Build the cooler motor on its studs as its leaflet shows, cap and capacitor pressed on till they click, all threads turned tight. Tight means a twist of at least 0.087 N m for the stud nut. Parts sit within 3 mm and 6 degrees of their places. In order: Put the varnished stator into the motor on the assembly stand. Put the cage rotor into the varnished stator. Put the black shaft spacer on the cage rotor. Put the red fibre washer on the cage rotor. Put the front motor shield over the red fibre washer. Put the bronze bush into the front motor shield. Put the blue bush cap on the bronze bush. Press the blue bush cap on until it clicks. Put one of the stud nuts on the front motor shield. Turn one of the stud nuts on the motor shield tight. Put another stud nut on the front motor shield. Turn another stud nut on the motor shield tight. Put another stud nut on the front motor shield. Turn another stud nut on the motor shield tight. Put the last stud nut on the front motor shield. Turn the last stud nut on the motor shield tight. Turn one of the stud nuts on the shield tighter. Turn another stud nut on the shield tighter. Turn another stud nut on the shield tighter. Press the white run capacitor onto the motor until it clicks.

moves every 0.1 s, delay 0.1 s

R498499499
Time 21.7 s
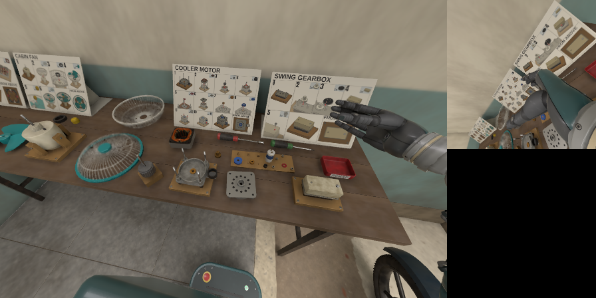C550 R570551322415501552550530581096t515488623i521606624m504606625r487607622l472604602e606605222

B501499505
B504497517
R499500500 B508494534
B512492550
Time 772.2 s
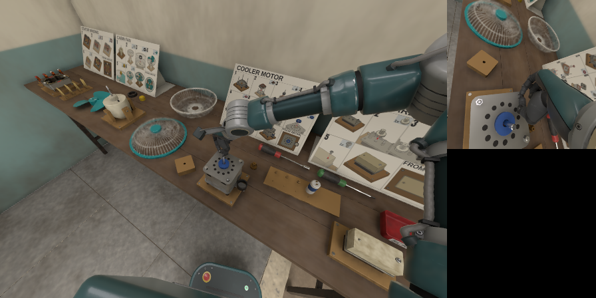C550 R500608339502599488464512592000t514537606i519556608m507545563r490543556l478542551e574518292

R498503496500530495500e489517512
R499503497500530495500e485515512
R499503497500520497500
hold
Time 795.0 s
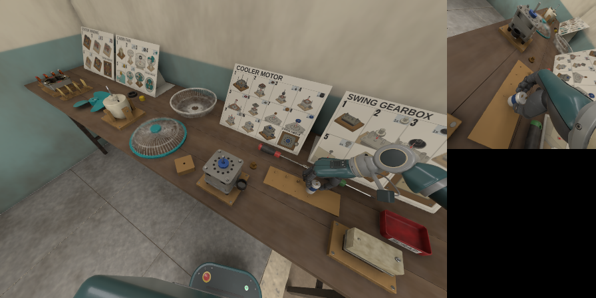C550 R583622311500600500411500545024t515525624i524563626m506566625r490540566l478539560e624566225

Rt501515496i499494498m499493497r500500497l501501497
Rm499492497r500500497l501500497
hold
Rr500500497l500500498
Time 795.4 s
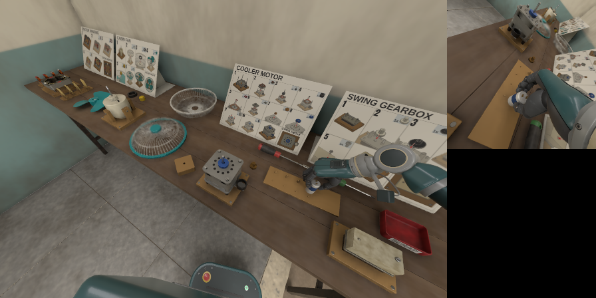C550 R583622311500600500411500545022t515527624i524563625m506566625r490540562l479540556e624566225

R499494499
R499484499500499500500r500501497l500500498
R497470499501495500500
R495455499502490500500r500501498l500501498
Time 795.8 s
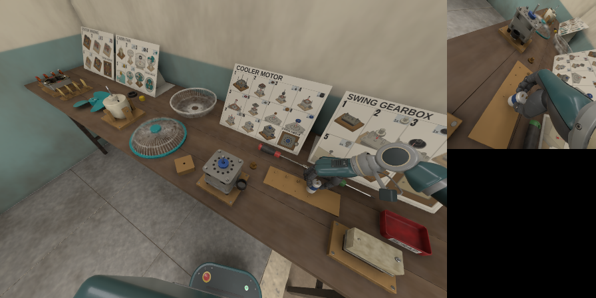C550 R583620311500600500410500545022t515527624i523563625m506566625r490540559l479540554e624565225

R487449499505485498500
R473451499510482496500t501515496i499493498m500492497r500501498
R461459498514480494500t502517495i499492497m500491496l500501499
R454466497515479494500t501514496i499494498m500493497r500501499
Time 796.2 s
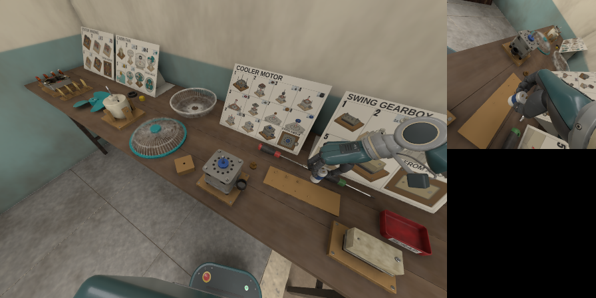C550 R577600312502600509403500526022t515527624i523563625m506566625r490541557l478541552e624563229

R450472498512478495500r499502499e495503529
R448476499508477495500e492503540
R446480500504476496500
R445483501500475497500
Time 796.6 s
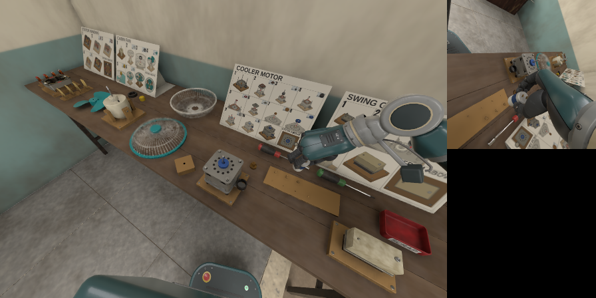C550 R557588312505596527400506494022t515527624i523562625m506566625r490543556l478542551e622564241

R444486502494475497500
R443487502488475497500
R445495503484475497500
R450507504482474497500t501515496m500492497e448501557
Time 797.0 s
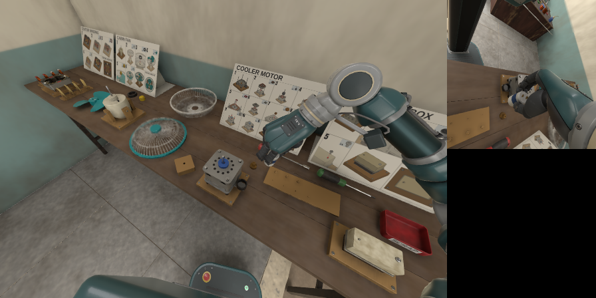C550 R534581313500598520410508458022t515527624i523563625m506566625r489543556l478542551e609565270

R463519502485478498500t501517496i499493498m500491497e460506537
R481526500493486499500t502519494i499492497m500490496e478512516
R496525498499493500500t502520494i499491497
R500517498500496500500t502517495i499493498m499491496
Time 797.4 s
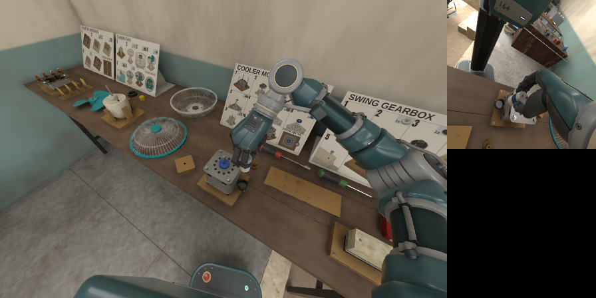C550 R519588313500600500427500432022t515527624i524562625m506566625r489543556l478542551e593567286

R499509499500498500500t501513497i499494499m499492497
hold
R498501500i499494498
Rt501514496
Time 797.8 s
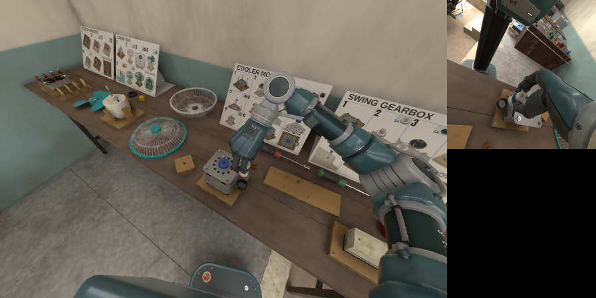C550 R519593313500600500430500429022t515527624i524562625m506566625r489543556l478542551e592570286

hold
hold
hold
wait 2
R500513497501500499500
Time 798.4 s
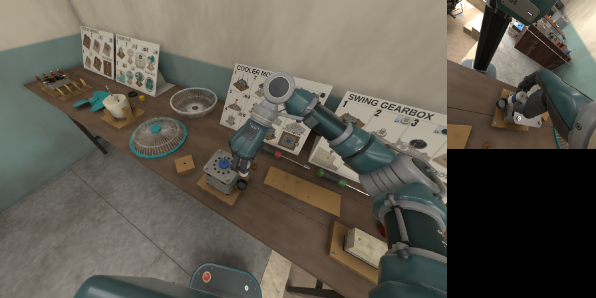C550 R519593313500600500430500429022t515527624i524562625m506566625r489543556l478542551e592570286

R501526496501500498500
R500530496500500498500
R499526498t501515496
R499518499t501514496
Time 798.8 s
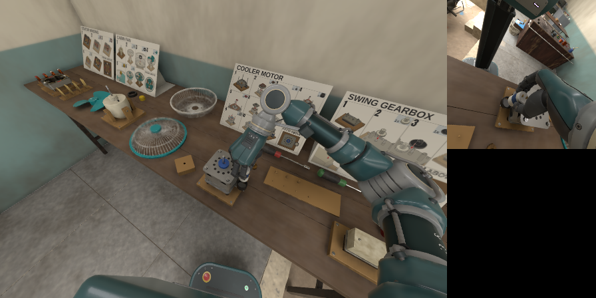C550 R519602312502600501430502429022t515527624i524562625m506566625r489543556l478542551e593574284

R499511499
R499505500
hold
hold
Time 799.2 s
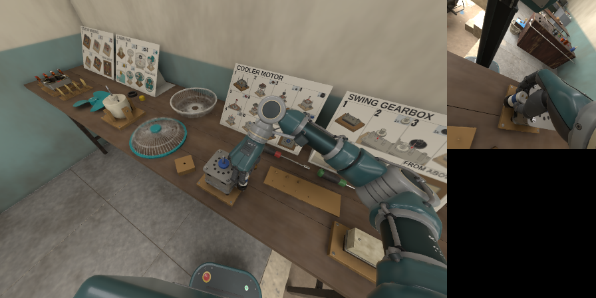C550 R519608312502600501430502429022t515527624i524562625m506566625r489543556l478542551e593577283

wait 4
R498501499
R498502498
R498503498
R499503499
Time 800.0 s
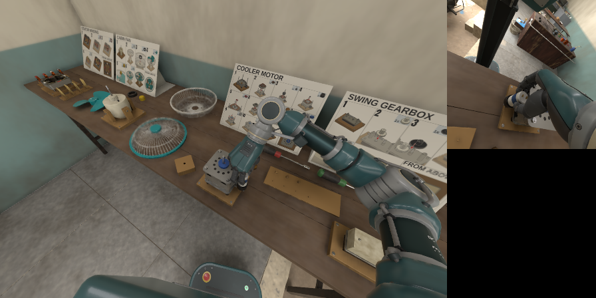C550 R519608312502600501430502429022t515527624i524562625m506566625r489543556l478542551e593577283

R499503500
R499503500
R499504499
R499505499
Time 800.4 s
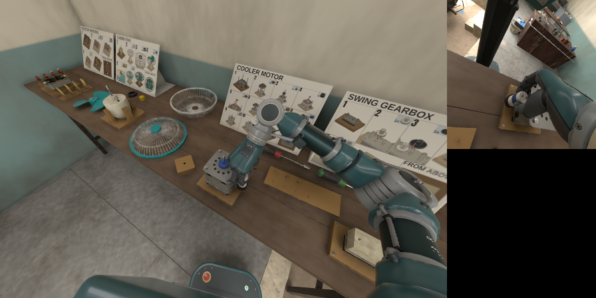C550 R519610312502600500430502429022t515527624i524562625m506566625r489543556l478542551e593578283

R499505499
R499505500t501515496m500492497
Rt501517495i499493498m500491497
Rt501519494i498492497m500490496
